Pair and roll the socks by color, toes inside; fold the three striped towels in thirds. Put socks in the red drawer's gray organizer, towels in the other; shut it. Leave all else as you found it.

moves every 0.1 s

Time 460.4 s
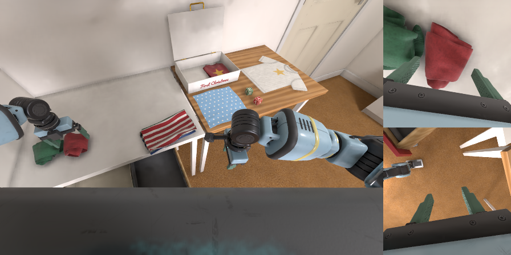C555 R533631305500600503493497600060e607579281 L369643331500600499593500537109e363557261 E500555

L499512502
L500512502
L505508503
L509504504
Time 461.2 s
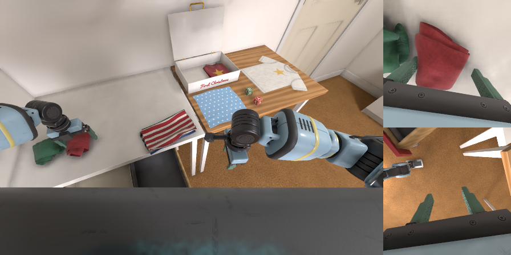C555 R533631305500600503493497600060e607579281 L373650334500600499593500538109e366561265 E500555

L501509500
L500503500
L500500500
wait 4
L500500499
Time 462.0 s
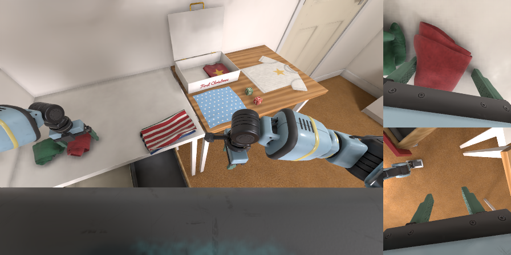C555 R533631305500600503493497600060e607579281 L374651334500600500593500538109e367562266 E500555

hold
hold
hold
hold
L500500500500500500495
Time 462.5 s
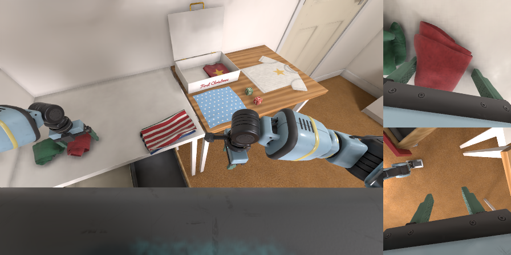C555 R533631305500600503493497600060e607579281 L374651334500600500593500537108e367562265 E500555

L499500500
L498500499500500500495
L497500499
L499500499500500500495
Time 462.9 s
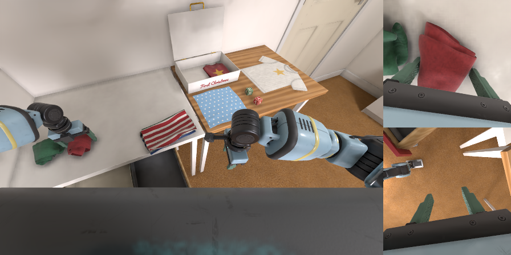C555 R533631305500600503493497600060e607579281 L373651333500600500593500538094e367562265 E500555

L500500500
L500500500500500500495
hold
L500500500500500500495
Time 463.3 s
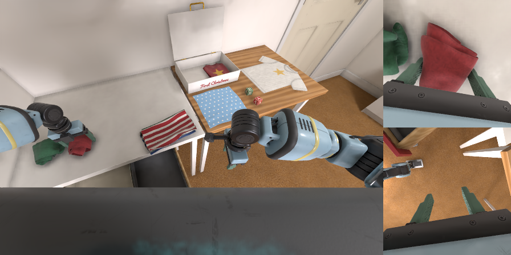C555 R533631305500600503493497600060e607579281 L373651333500600500593500538084e367562265 E500555

hold
L500500500500500500495
hold
L500500500500500500495
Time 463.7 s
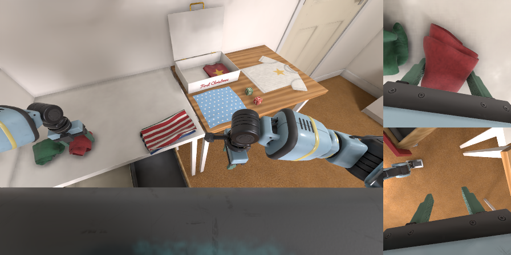C555 R533631305500600503493497600060e607579281 L373651333500600500593500538075e367562265 E500555

hold
L500500500500500500495
hold
L500501500500500500495
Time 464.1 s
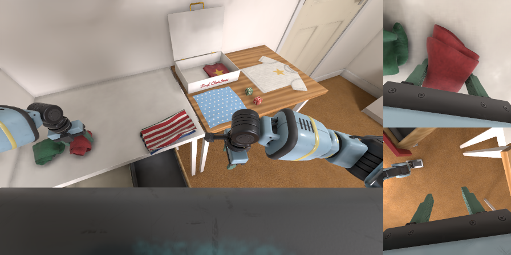C555 R533631305500600503493497600060e607579281 L373651333500600500593500538065e367562265 E500555

hold
L500500500500501500495
hold
L500500500500500500495
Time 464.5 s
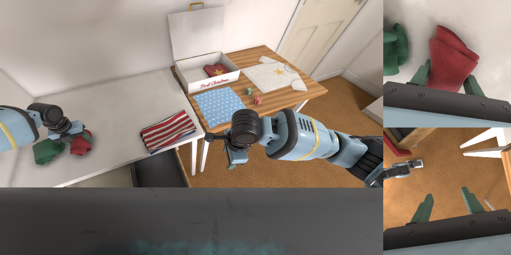C555 R533631305500600503493497600060e607579281 L373651333500600500593500537055e367562265 E500555

hold
L500500500500500500495
hold
L500500500500500500495
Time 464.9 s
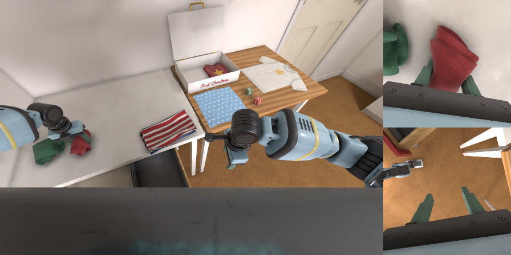C555 R533631305500600503493497600060e607579281 L373651333500600500593500537046e367562265 E500555

hold
L500501500500500500496
hold
L500500500500500500497
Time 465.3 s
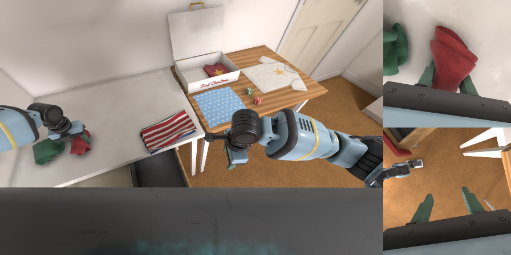C555 R533631305500600503493497600060e607579281 L373651333500600500593500537043e367562265 E500555

L500500500
hold
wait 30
L501488500
L503476499
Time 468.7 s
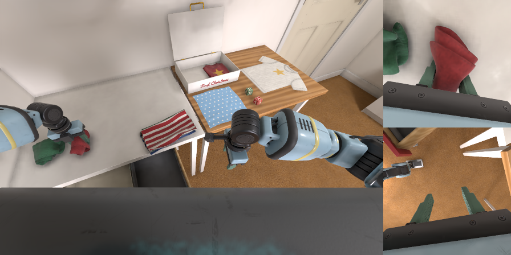C555 R533631304500600503493497600060e607579281 L373650333500600499593500537040e366561264 E500555

L504470499
L506472498e494485495
L514477495
L524484491
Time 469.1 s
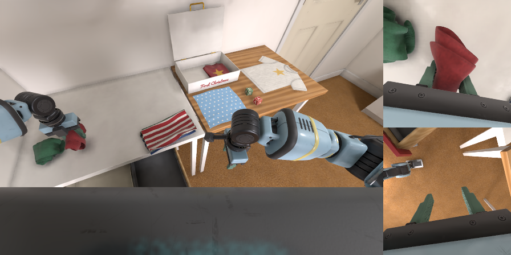C555 R533631305500600503493497600060e607579281 L377638332500600500593500537040e363556262 E500555

L529489488
L530487488
L530487488500500499500
L530488488
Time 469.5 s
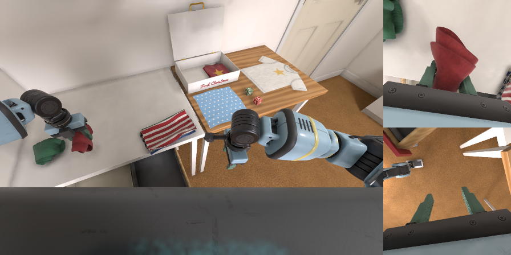C555 R533631305500600503493497600060e607579281 L389633327500600500593500537040e362554259 E500555

L530488488
L530489488
L532494488
L534499487
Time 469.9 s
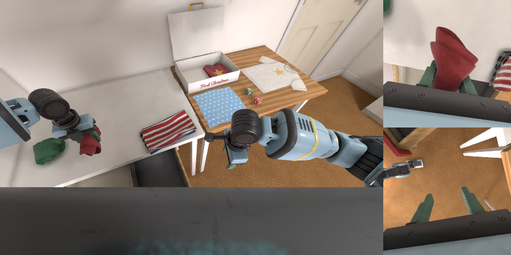C555 R533631305500600503493497600060e607579281 L400628322500600500593500537040e362554259 E500555

L535502487e505501510
L535502488
L535501488
L535501487
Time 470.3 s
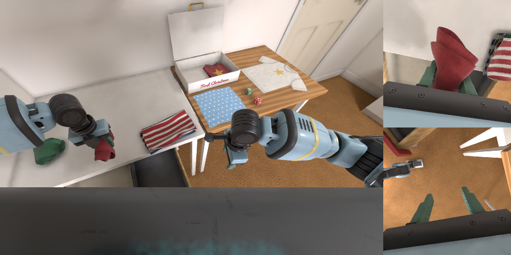C555 R533631305500600503493497600060e607579281 L417629316500600500593500537040e364555264 E500555

L535502487
L535502487
L535502487
L535501487
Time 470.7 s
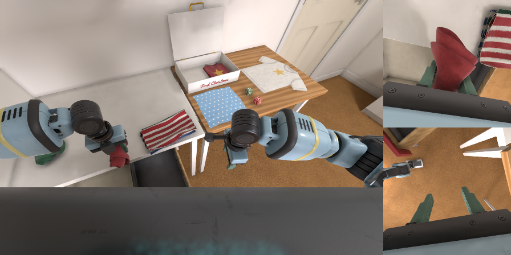C555 R533631305500600503493497600060e607579281 L430630311500600500593500537040e369559270 E500555

L535501487e515507518
L534503487e516507518
L528511489
L521520490
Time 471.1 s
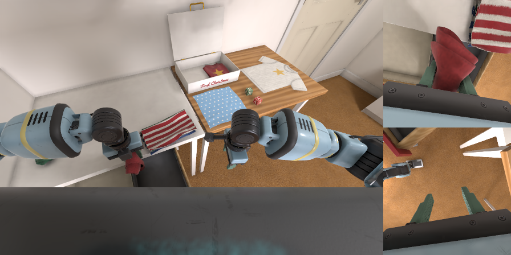C555 R533631305500600503493497600060e607579281 L446632305500600500593500537040e375563277 E500555

L517525490
L516525490
L516524491
L517524491
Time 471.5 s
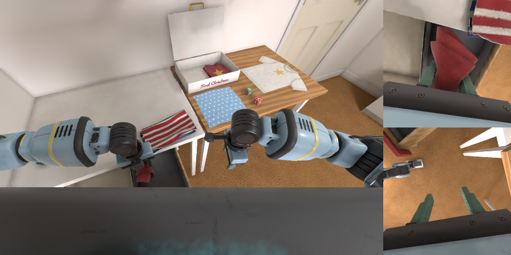C555 R533631305500600503493497600060e607579281 L453642300500600500593500537040e381570279 E500555

L517525491
L516523491e514514505
L510514494
hold
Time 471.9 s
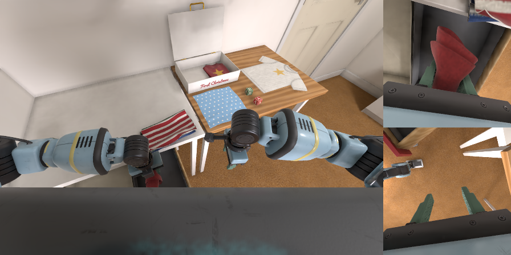C555 R533631305500600503493497600060e607579281 L459651297500600500593500537040e387576281 E500555

hold
hold
hold
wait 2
L500506500
